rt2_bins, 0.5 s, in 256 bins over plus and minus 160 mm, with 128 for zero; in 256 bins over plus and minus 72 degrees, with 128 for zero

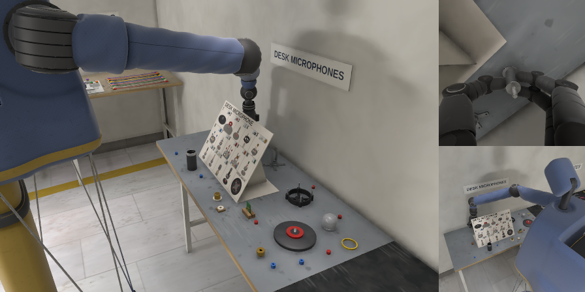R 914 83 45, 6 4 -100, 82 56 7, 14, tips 0 -21 158, 15 15 160, -15 16 160. Base. Camera -54 -1106 797, 49 74 -45, 82 -57 -3

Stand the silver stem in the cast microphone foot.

0 128 127 144 128 128 133 255 128 128 128 128 128 128 128 128 128 128 128 128
